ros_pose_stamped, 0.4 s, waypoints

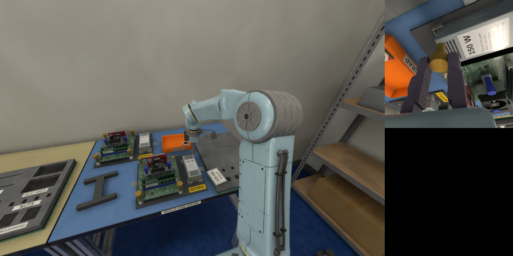R 525 11 85, 0 0 -100, -98 18 0, 22. Camera 26 160 527, 81 -23 -53, -28 -96 0
pose: {position: {x: 0.5246, y: 0.0111, z: 0.0852}, orientation: {x: 0.641, y: -0.767, z: 0.001, w: 0.000}}
gripper: {position: 0.0215}

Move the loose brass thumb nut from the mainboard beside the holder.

pose: {position: {x: 0.5018, y: -0.0272, z: 0.0766}, orientation: {x: 0.318, y: -0.948, z: 0.001, w: -0.001}}
gripper: {position: 0.0155}
